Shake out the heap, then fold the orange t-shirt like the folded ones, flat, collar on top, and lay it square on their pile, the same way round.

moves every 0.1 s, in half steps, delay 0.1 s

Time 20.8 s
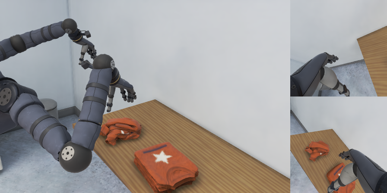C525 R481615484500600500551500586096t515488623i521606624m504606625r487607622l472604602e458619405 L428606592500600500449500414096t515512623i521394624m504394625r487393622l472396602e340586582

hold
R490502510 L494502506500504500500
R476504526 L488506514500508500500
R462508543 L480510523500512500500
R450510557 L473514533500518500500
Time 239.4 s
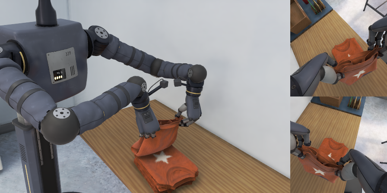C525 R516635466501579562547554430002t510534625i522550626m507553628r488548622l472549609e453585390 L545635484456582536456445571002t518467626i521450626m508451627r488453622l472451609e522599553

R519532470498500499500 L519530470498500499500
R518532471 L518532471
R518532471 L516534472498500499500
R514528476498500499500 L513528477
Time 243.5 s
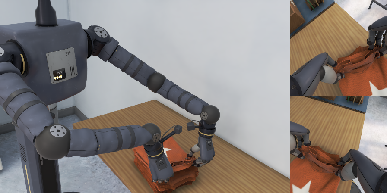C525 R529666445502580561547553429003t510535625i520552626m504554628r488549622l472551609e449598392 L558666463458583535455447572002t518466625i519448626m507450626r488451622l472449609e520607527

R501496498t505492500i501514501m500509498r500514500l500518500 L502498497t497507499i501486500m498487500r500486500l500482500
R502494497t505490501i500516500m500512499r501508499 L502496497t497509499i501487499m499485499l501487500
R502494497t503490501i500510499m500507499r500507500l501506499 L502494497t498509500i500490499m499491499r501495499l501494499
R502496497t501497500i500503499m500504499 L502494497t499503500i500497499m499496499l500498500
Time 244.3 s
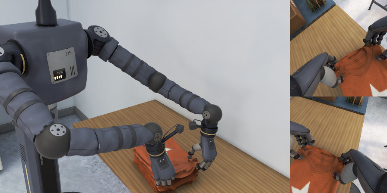C525 R531664442502580560547553429025t515527624i521566626m504567625r487567622l472569609e449596391 L560664461458584535455447572024t515473624i521433625m504433625r488433622l472431609e521605523

R512498475e502492497 L515498477i500499500r500503500l500502500
R512498475e504490497 L517496477t500495499i500501500r500504500l500504500
R513498473 L517498477t501491498i500503499m500502499
R514494476498500499500 L517496477498500499500t501491498
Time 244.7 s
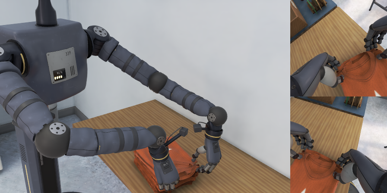C525 R534663437502580561547553429024t515527625i521566626m504566625r487567622l472569609e449595391 L564663456457583535455447572020t515469623i521434625m504434625r488436622l472434609e521601515

R513492477497500498500 L514492478497500498500i500503500r500501500l500501500
R510484478495500497500 L515482481493500496500t499507502i500498501m500499501r500496500l500496500
R507474479492502493500 L516474484491500495500t499509502i500498501
R503460486489500491500 L514462492489500491500
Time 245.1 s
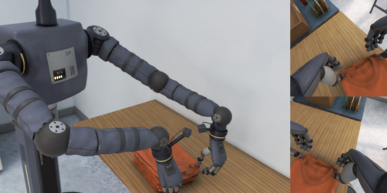C525 R536660432504582557548549427024t515527625i521566626m504566625r487567622l472569609e449593389 L567660452459586532454451574020t515469624i521434625m504434625r488434622l472432609e522599511

R497452494486500492500 L508452498485500489500
R490446501484500491500 L502446513485500489500
R483444509484500491500e497466480 L497442521484500491500
R481450517485500489500e500466484 L494450524486500492500e505504569
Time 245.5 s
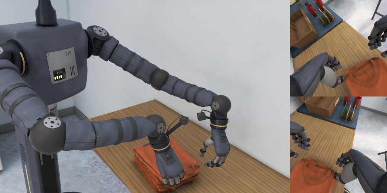C525 R535649431510587548551537423024t515527625i521566626m504566625r487567622l472569609e448587385 L568649453466592522451463579023t515472624i521434625m504434625r488433622l472431609e524600523

R483462518489500491500 L492462523488500493500
R490480510493500496500 L492480514
hold
hold
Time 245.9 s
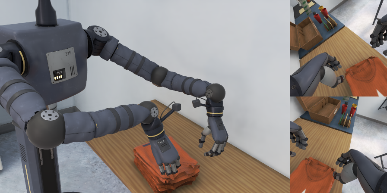C525 R532644434514589543552530420024t515527625i521566626m504566625r487567622l472569609e449583384 L567644456469594517450469581024t515472624i521434625m504434625r488433622l472431609e524601531

L501502498500500500500
L500500500
Ri500501500
Rt515506500i501513501m500505502r500501500
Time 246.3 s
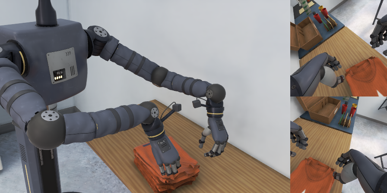C525 R533644433513589543553530420024t515527625i521566626m504566625r487567622l472569609e449583384 L567644456469594517450469581024t515472624i521434625m504434625r488433622l472431609e524601531

Rt539524492i502538497m500528505r499512502l499504500
Rt550542477i504560484m500561496r497542499l495518498
Rt536556461i504557476m500574480r496558490l490537490
Rt504557455i503538477r496563474l490542482
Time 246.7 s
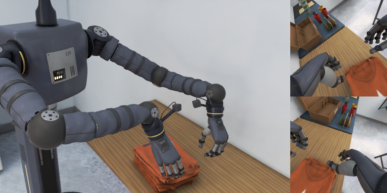C525 R533644433513589543553530420043t567565605i525623614m504623625r485605622l467587607e449583384 L567644456469594517450469581024t515472624i521434625m504434625r488433622l472431609e524601531

Rt494537469i502518485m501525483l494531482
Rt488520483i501509491m501508493l498516488
Rt494506496m500506493l499508493
R497500501500498500500t494502501m500505494r500501498l499505495 L500498500t500505500i500495500m500495500r500496500l500496500
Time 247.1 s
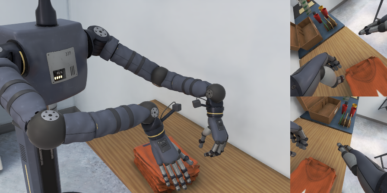C525 R533644433513589543553530420029t559603573i527642598m504651606r482644599l461620589e449583384 L567644456469594517450469581024t515472624i521434625m504434625r488433622l472431609e524601531

R493500505497494498500t497501501l499503496 L502494505498498499500t500513500i500487500m500487500r500490500l501488500
R488500509493488496500 L505490512497498496500t500521500i500479500m500485500r500482500l499480500
R482500515490480492500 L506488522496498495500t500525500i500475500m500480501r500476500l500479498
R480502519487476490500t501500500 L508484527497498494500t500526499i500477500m500477501r500477501l500481495
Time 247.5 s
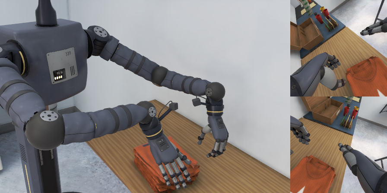C525 R530644435512591540560525424028t556604575i527643597m504650606r482645597l460622585e448583383 L568642458471595515448472581061t515492625i521413626m504418626r488415622l471411609e524601534

R479504521484474491500 L507482529495496493500t500519499i500484500m500477500r500480499l501485493
R481504522484474491500t499500500 L507482529495496493500t500512499m500484499r500489499
R482506524487474490500t497501500 L505484528496498495500t500505499i500495499r500492499
R484508525487474490500e501494498 L505484528496498495500i500497499
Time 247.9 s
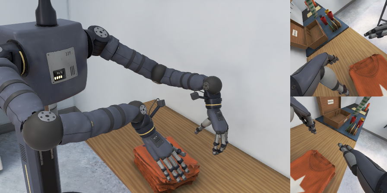C525 R526645440512594532576512436028t556604574i527643597m504650606r482645597l460623585e447583382 L570639464476596511445477580096t515511623i521397625m503395625r488396622l473398604e523601542

R484510525485474489500t496502500 L504484530495496493500
R486508529485474489500t501500500 L503486531495496493500
R486510529486474492500 L502486533495498493500l499498499
R487510527486474492500 L503486531495498493500
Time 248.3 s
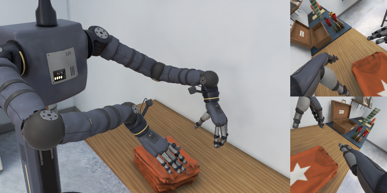C525 R523647445513596524587500451027t555604574i527643597m504650606r482645597l460623585e448583383 L571636471481598506442484580096t515512623i521395624m503394625r488393622l473397603e522601551

R490512526485474489500t502499500 L503488531496496495500
R491512529485474489500t501500500 L502488533496496495500
R491514529486474492500e509498509 L502488533497498494500
R491514529487474490500t499500500e511498513 L501490535495498493500
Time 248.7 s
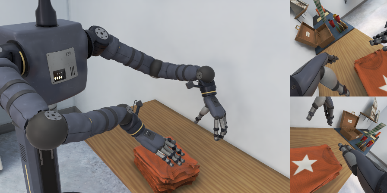C525 R521650451516597516595489470028t557604574i527643597m504650606r482645597l460623585e449583384 L572633477485599503440489579096t515512623i521395624m503394625r488393622l472396602e520600559

R492514527488476489500t498501500 L501490535495496493500
R493514528488474489500t496501500 L501492535497496494500
R496514528492474486500t495502500 L501490535495496493500
R496518528497474485500t499500500 L498492536495498493500
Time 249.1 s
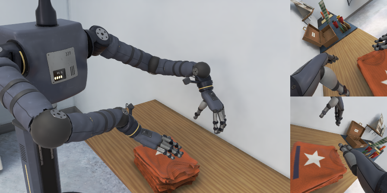C525 R520653457522597511597479490027t553605574i527643597m504650606r482645597l460623585e450585386 L572631485491600499437495578096t515512623i521395624m503394625r488393622l472396602e516598568

R497520530500474484500t502499500 L498490536495498493500
R499522534500474484500t503499500 L497490537496496491500
R500524537498474483500e497528510 L496492539494496490500
R502526538498474483500e498528512 L495494541495496493500
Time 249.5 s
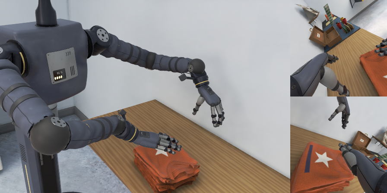C525 R520658464531594515594467509028t556604574i527643597m504650606r482645597l460623585e449591387 L572629493498600495435503576096t515512623i521395624m503394625r488393622l472396602e512595578

R505528540500474484500e496534516 L495494543495496493500
R507528541501474482500e494540519 L493494542496496491500
R508530543499474481500 L490494543496496491500
R509532542498474483500 L492492544495498493500
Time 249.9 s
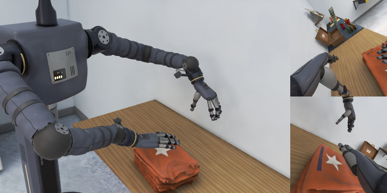C525 R522664474540589521585456528028t556604574i527643597m504650606r482645597l460623585e448599392 L571628502505600492433510574096t515512623i521395624m503394625r488393622l472396602e506588589

R511532543500476484500 L492494544495498493500
R512532544500476484500 L492496544495496493500
R510528535499480486500 L492496535495496493500
R507518524499486490500 L494498524
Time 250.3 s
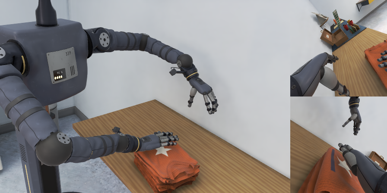C525 R525671483545585527573447543028t556604574i527643597m504650606r482645597l460623585e445609398 L570627511511599488432516572096t515512623i521395624m503394625r488393622l472396602e500573597

R503508511500492496500 L496498511499500497500
R501504503
hold
hold
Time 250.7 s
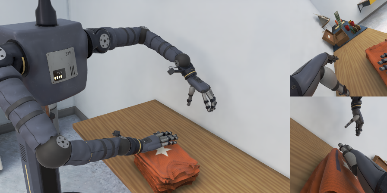C525 R525672484546584529571446545028t556604574i527643597m504650606r482645597l460623585e444612400 L569627512512598487432517572096t515512623i521395624m503394625r488393622l472396602e500569598

R501504498e501502503
R501512498e497508505
R500518500e493516508
R500522500e490520510
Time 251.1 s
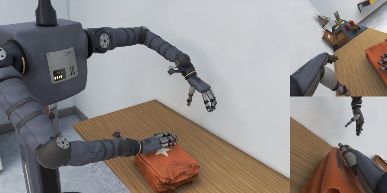C525 R526674484546584529571446545028t556604574i527643597m504650606r482645597l460623585e444613401 L569627512512598487432517572096t515512623i521395624m503394625r488393622l472396602e500569598

R500524500e486522513
R498524499e486522513
R497524501e486524513
R500524500e486522513
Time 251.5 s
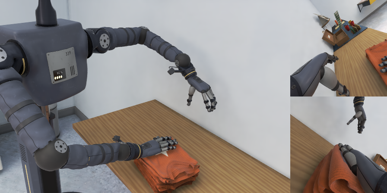C525 R526680484546584529571446545028t556604574i527643597m504650606r482645597l460623585e441618403 L569627512512598487432517572096t515512623i521395624m503394625r488393622l472396602e500569598

R500520500e489518512
R500514500e491514509
R498508499e494508506
Re496502503
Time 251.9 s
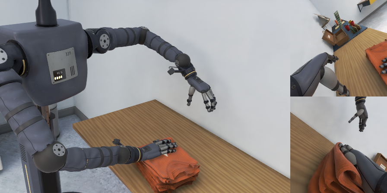C525 R526683484546584529571446545028t556604574i527643597m504650606r482645597l460623585e439621405 L569626512512598488432517572096t515512623i521395624m503394625r488393622l472396602e500569598

hold
hold
R500502500
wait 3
R500482500 L500500500
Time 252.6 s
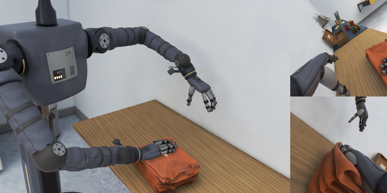C525 R526683484546584529571446545028t555604574i527643597m504650606r482645597l460623585e439620405 L569627512512598488432517572096t515512623i521395624m503394625r488393622l472396602e500569598

R500462500
R500444500
R498434499500502500500e538438469
R492430493497504505500
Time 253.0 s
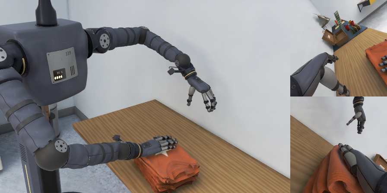C525 R526674484546584529571446545028t556604574i527643597m504650606r482645597l460623585e445611400 L569627512512598488432517572096t515512623i521395624m503394625r488393622l472396602e500569598

R483432489495508509500
R476436482494510510500
R469438478494508510500e520420468
R465440476494508510500e515422469
